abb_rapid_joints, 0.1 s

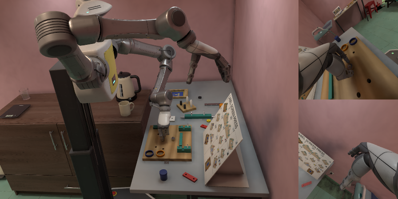R joints 2 128 10 123 103 -49 45, 535 -411 555, 0 0 -100, 100 0 0, 104, tips 9 -10 133, 25 112 135, 7 113 135, -11 113 131. L joints 61 39 -113 120 21 -25 31, 348 -14 40, -1 -3 -100, 11 99 -4, 16, tips 15 -29 134, 17 -75 135, 7 -48 69, -11 -46 62. Torso joints 909. Base. Camera 399 -1259 922, -7 89 -45, 99 3 -11
T_ROB_R: MoveAbsJ [1.6,128.2,10.5,123.2,103.0,-49.2,44.6], vmax, fine, tool0;
T_ROB_R: g_MoveTo 103.7;
T_ROB_R: Set_thumb [8.8,-10.0,133.1];
T_ROB_R: Set_index [24.9,112.2,134.9];
T_ROB_R: Set_middle [6.5,112.7,135.3];
T_ROB_R: Set_ring [-11.4,113.1,131.3];
T_ROB_L: MoveAbsJ [60.6,38.7,-113.1,119.7,20.6,-24.8,31.5], vmax, fine, tool0;
T_ROB_L: g_MoveTo 16.2;
T_ROB_L: Set_thumb [15.0,-28.8,133.9];
T_ROB_L: Set_index [16.5,-74.7,135.2];
T_ROB_L: Set_middle [7.2,-47.7,69.5];
T_ROB_L: Set_ring [-10.7,-46.1,62.1];
Set_torso [908.8];
Set_base [0.0,0.0,0.0];

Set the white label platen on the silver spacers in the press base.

T_ROB_R: MoveAbsJ [1.7,128.2,10.5,123.3,103.0,-49.2,44.6], vmax, fine, tool0;
T_ROB_L: MoveAbsJ [61.4,41.5,-111.7,124.4,20.5,-27.7,33.5], vmax, fine, tool0;
T_ROB_L: g_MoveTo 31.8;
T_ROB_L: Set_thumb [13.0,-16.8,133.9];
T_ROB_L: Set_index [16.6,-85.7,135.2];
T_ROB_L: Set_middle [7.2,-47.7,76.1];
T_ROB_L: Set_ring [-10.7,-43.5,69.2];
